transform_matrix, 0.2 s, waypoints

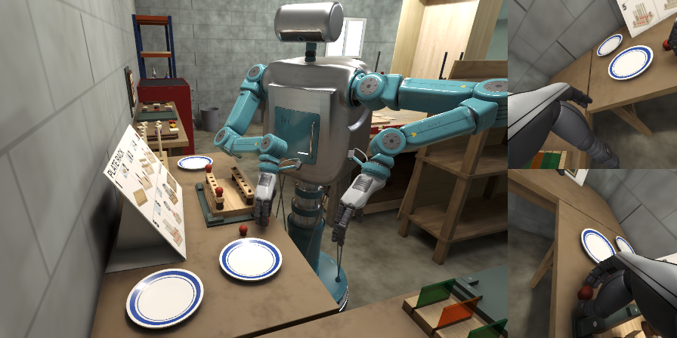R 419 111 27, 0 0 -100, 92 39 -1, 35, tips 15 22 124, 24 72 126, 6 72 125. L 401 369 106, 0 0 -100, -100 0 0, 96, tips 15 12 123, 21 -106 124, 4 -106 125. Base. Camera 1000 613 516, -67 -63 -39, -69 72 1
right matrix: -0.390 0.921 -0.004 0.419 0.921 0.390 -0.005 0.111 -0.003 -0.005 -1.000 0.027; gripper: 0.035; thumb: 0.015 0.022 0.124; index: 0.024 0.072 0.126; middle: 0.006 0.072 0.125
left matrix: 0.002 -1.000 -0.003 0.401 -1.000 -0.002 0.000 0.369 0.000 0.003 -1.000 0.106; gripper: 0.096; thumb: 0.015 0.012 0.123; index: 0.021 -0.106 0.124; middle: 0.004 -0.106 0.125
base: 0.000 0.000 0.000

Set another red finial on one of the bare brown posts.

right matrix: -0.398 0.917 -0.001 0.418 0.917 0.398 0.002 0.111 0.003 0.000 -1.000 0.027; gripper: 0.026; thumb: 0.015 0.027 0.124; index: 0.024 0.066 0.126; middle: 0.006 0.067 0.125
left matrix: 0.001 -1.000 0.000 0.401 -1.000 -0.001 0.000 0.369 0.000 0.000 -1.000 0.106
